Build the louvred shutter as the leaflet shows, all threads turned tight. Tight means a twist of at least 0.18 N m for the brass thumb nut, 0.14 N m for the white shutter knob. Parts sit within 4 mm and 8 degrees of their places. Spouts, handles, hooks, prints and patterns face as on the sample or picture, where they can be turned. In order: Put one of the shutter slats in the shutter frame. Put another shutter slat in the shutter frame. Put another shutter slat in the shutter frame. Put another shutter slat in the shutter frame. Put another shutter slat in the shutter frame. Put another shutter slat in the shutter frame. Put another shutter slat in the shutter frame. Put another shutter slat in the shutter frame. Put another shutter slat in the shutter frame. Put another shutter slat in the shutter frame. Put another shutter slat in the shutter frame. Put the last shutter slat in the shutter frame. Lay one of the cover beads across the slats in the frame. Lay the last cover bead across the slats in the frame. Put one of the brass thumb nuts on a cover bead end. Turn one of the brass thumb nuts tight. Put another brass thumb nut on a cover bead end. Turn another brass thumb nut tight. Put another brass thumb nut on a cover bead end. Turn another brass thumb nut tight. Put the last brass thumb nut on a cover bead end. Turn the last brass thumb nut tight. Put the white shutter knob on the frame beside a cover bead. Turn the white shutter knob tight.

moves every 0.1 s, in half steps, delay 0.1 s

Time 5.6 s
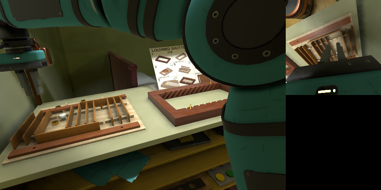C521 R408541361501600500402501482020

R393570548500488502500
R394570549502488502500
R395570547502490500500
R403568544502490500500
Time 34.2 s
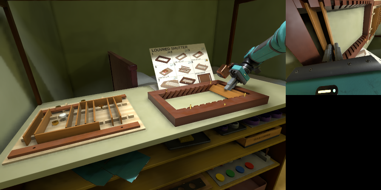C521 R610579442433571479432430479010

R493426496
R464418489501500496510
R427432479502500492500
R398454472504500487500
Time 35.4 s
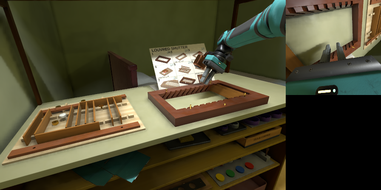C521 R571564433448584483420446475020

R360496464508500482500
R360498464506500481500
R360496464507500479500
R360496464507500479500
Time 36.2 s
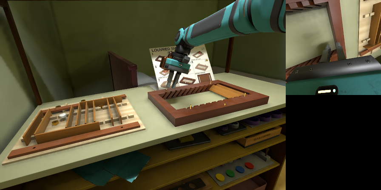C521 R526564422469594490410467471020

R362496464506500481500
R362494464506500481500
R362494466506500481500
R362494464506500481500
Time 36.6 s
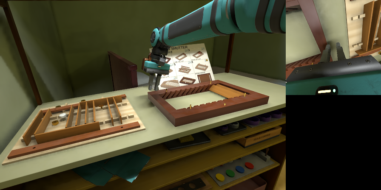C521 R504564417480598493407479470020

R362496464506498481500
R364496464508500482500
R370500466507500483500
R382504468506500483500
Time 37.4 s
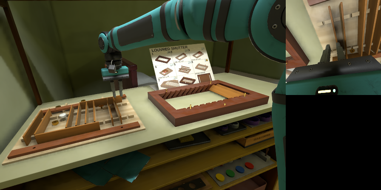C521 R465566407500600500405500469020

hold
R501506498
hold
hold
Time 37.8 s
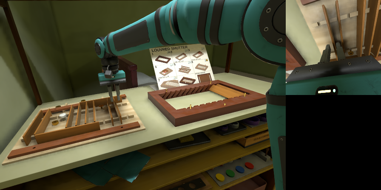C521 R463570407500600500405500469020

hold
hold
hold
R505498497
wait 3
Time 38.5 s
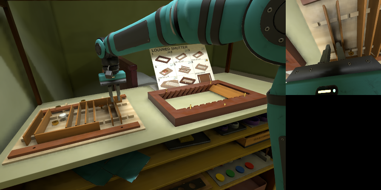C521 R463570407500600500405500469020

hold
R503506499
R503516499
R503530499
R503536499
R503534499
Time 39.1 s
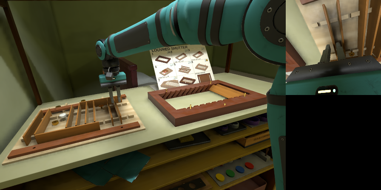C521 R464572407500600500405500469020

R503526499
R503516497
hold
hold
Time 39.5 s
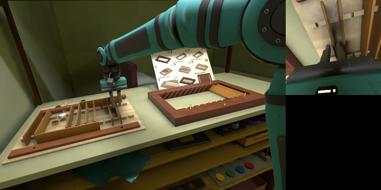C521 R464577407500600500405500469020

hold
R501496498500498500480
hold
hold
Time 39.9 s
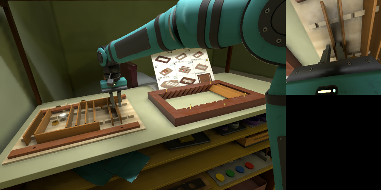C521 R464578407500600500405500469010

hold
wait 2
R503496499
R503484499
R503468499
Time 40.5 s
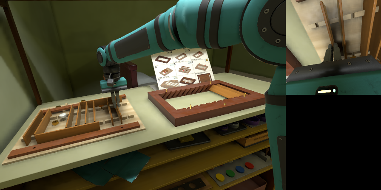C521 R464578407500600500405500468005

R503438499
R503416499
R510408501
R524416504499500504500
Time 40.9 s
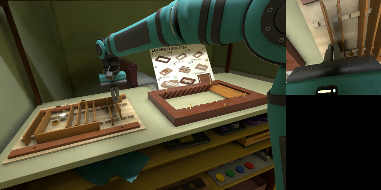C521 R464569407500600500405500468005

R557438513497502508500
R590460520496502513500
R620478527494500517500
R635492530494500519500
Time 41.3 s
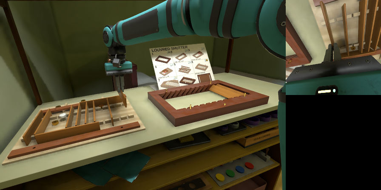C521 R473559409496600498405495469005

R641500532494500519500
R643502533496500520500
R643502532496500520500
R643502532496500520500
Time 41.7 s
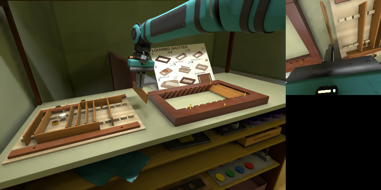C521 R494559415485599495406484469005

R643502533494500519500
R645502533494502519500
R644502535494502519500
R645502533494500519500
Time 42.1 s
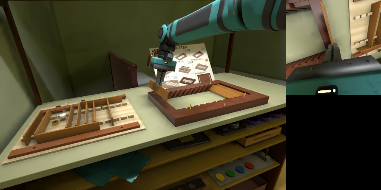C521 R517560420473596491409472470005

R643502532494500517500
R643502534494500517500
R641502533494500519500
R643502534494500519500
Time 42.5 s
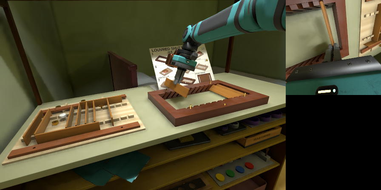C521 R540561426464592488412462471005

R643502534494500519500
R643502532494500519500
R641502533494500519500
R643502534494500519500
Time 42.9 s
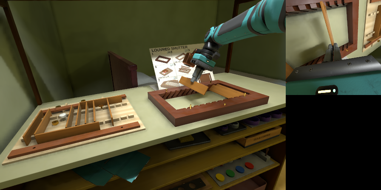C521 R562561431453587485417451473005

R641500533494500519500
R643500532492500518500
R641500531492500518500
R641500533494500519500
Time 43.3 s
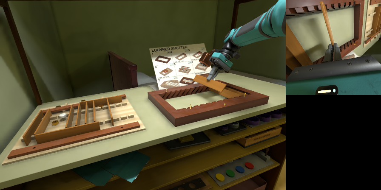C521 R585562437444581482423442475005

R633502532494500519500
R621502528495500517500
R600508522495500515500
R577514516496500511500
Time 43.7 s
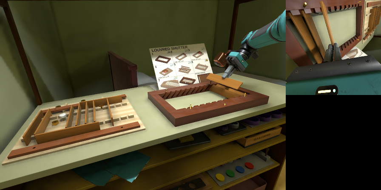C521 R606562442436574480429433477005

R542526507498500508500
R511534499
R491534495
R483526493500500500500
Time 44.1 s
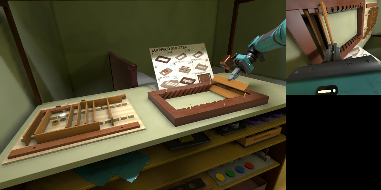C521 R613567444433571479432429479005

R489516494
hold
hold
hold
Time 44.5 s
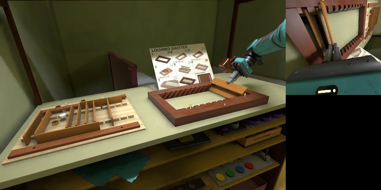C521 R612570443433571479432429479005

hold
hold
R496496499
R494496498
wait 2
R497498497
hold
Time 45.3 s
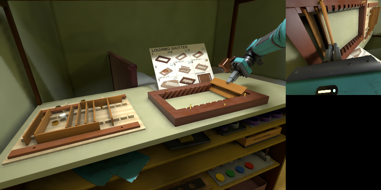C521 R611570443433571479432429479005

hold
R495500496
R491504495
R486508491
R484512491
R480516490
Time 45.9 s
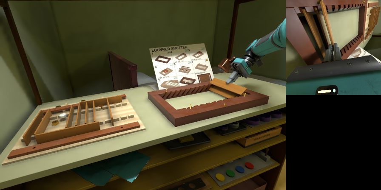C521 R610571443433571479432429479005

R480518491
R475522492
R471524491
R470526490
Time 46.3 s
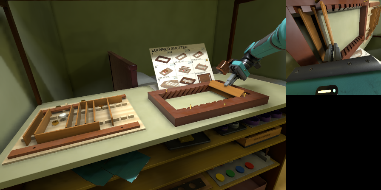C521 R608574441433571479432429478005

R470526488
R474524490
R480518491
R485510493
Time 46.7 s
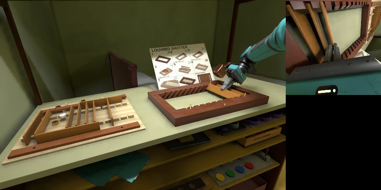C521 R603578440433571479432429479005

hold
hold
hold
hold
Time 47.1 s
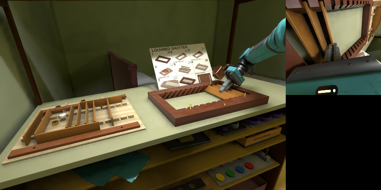C521 R601580440433571479432429479005

R498498499500500500510
R499498497500500500505
hold
hold
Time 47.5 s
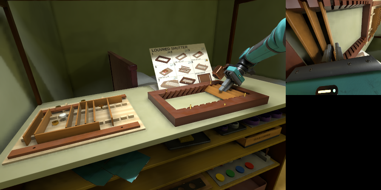C521 R601580440433571479432429479010

R504492501
R511482504
R517468505
R518452504
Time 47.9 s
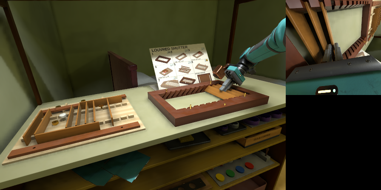C521 R602579440433571479432429479010

R503434499
R480418491501500498500
R445422483502500494510
R411442476504500489500
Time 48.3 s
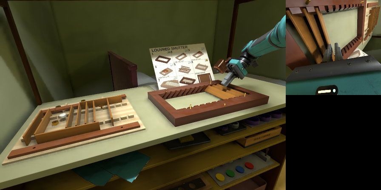C521 R603569440433571479432430479010

R386468470505500485500
R370486467505500483500
R362494465506500481500
R361496463506500481500
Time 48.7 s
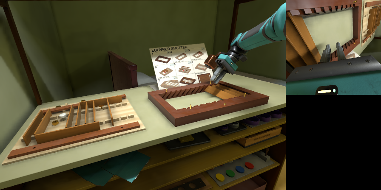C521 R585564436439577480427436477020

R359496462508500480500
R360496465508500480500
R360498465508500480500
R360496464506500481500
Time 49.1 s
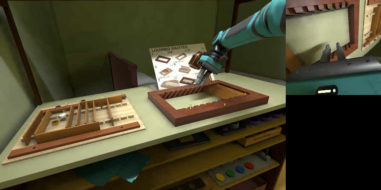C521 R563564430448584483420446475020

R360498464506500481500
R360496464506500481500
R360498464508500482500
R360496464509500480500
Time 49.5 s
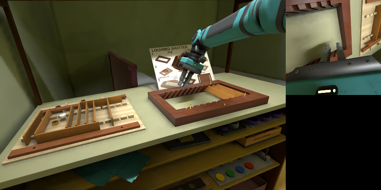C521 R541564425458590486414456473020

R360496464508500482500
R360496464506500481500
R362496464506500481500
R362496464506500481500
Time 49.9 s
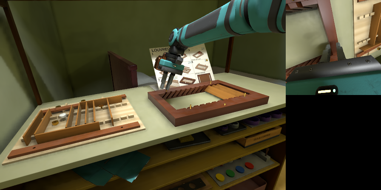C521 R519564420469594489410467471020

R362496464508500482500
R362496464508500482500
R362494464508500482500
R362494464506500481500
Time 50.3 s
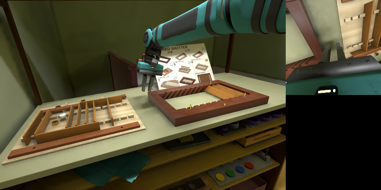C521 R496563414479598493407478470020

R363494462506500481500
R362494464506500481500
R366498466506500481500
R374500466505500483500
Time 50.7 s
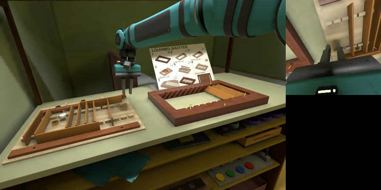C521 R474563409490599497405490470020

R394512470505500485500
R419524478504500489500
R448532485
R473532491
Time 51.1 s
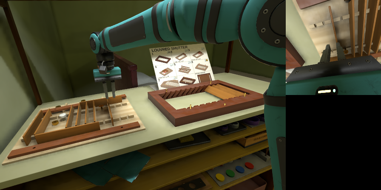C521 R457565405499600500405499469020

R491522495
hold
hold
R503500499
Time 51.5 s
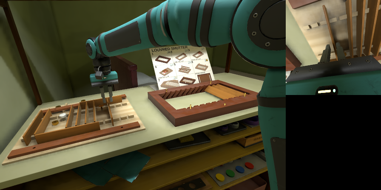C521 R455569404500600500405500469020

hold
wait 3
R503496497
R505496497
hold
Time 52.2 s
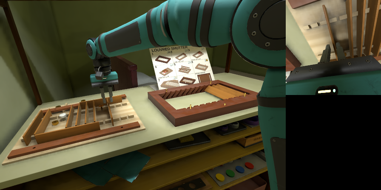C521 R455570404500600500405500469020

hold
hold
hold
R503508499
R503518499
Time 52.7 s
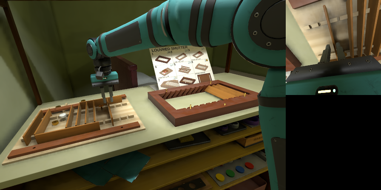C521 R455570404500600500405500469020

R503530499
R503536499
R501534498
R501526498
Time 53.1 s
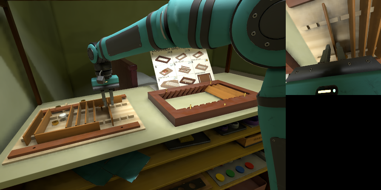C521 R456575404500600499405500469020

R501516498
hold
R503500499
hold
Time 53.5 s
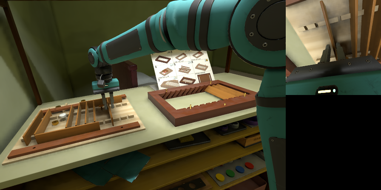C521 R455578404500600499405500469020

R503496499500500500480
hold
hold
hold
hold
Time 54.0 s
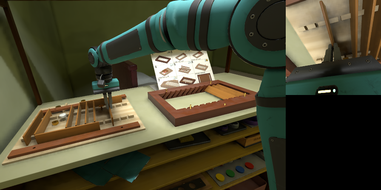C521 R455578404500600499405500469005

hold
R503490499
R503478499
R503454499
R503426499
R507410498
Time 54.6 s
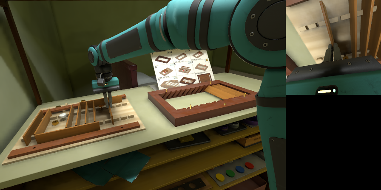C521 R455575404500600499405500469005

R515408500
R540426507499500504500
R575448516497500510500
R608470524495500515500
